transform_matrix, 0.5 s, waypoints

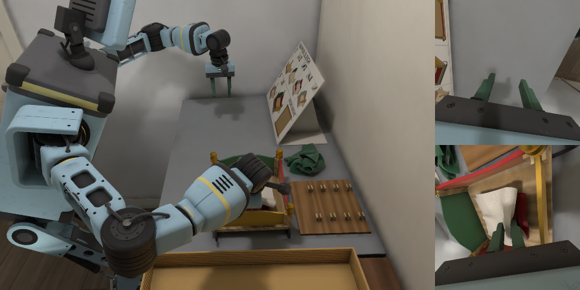R 535 -295 845, 11 48 -87, -19 -85 -50, 15. L 570 240 921, -1 0 -100, -98 22 0, 51. Base. Camera 351 -964 1527, 12 81 -58, 98 -20 -7
right matrix: 0.976 -0.193 0.106 0.535 -0.220 -0.846 0.485 -0.295 -0.004 -0.496 -0.868 0.845; gripper: 0.015
left matrix: -0.222 -0.975 -0.005 0.570 -0.975 0.222 -0.002 0.240 0.003 0.005 -1.000 0.921; gripper: 0.051
base: 0.000 0.000 0.000

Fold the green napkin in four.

right matrix: 0.976 -0.192 0.106 0.534 -0.220 -0.846 0.486 -0.299 -0.004 -0.498 -0.867 0.852; gripper: 0.024
left matrix: -0.222 -0.975 0.001 0.571 -0.975 0.222 -0.002 0.240 0.002 -0.002 -1.000 0.921
